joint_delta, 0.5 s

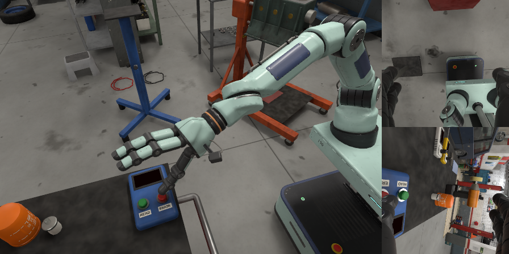R joints -32 45 -19 66 -36 8 27, 916 19 155, 90 26 -34, 33 9 94, 152, tips 0 -93 176, 15 90 178, -15 90 178. L joints -60 22 -63 53 -68 157 21, 475 239 300, 0 0 -100, 0 -100 0, 152, tips 0 92 177, 15 -91 178, -15 -91 178. Torso joints 300. Camera 878 340 595, -15 -70 -70, -96 27 -6

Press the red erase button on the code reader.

R489509473520510470523500t500499499i500500500m500500500 L502501500499501500500500
